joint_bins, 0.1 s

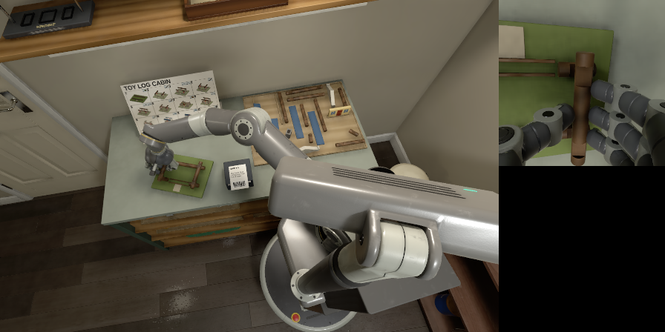R joints -25 69 44 61 -64 60 -10, 583 571 71, 11 21 -97, 46 86 24, 14, tips 0 -20 175, 30 17 178, 0 17 178, -30 17 178. Torso joints 783. Base. Camera -70 266 1137, 45 -6 -89, -27 -96 -7

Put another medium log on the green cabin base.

128 129 128 128 128 127 128 0 128 128 128 128 128 128 128 128 128 128 128 128 128 128 128 128
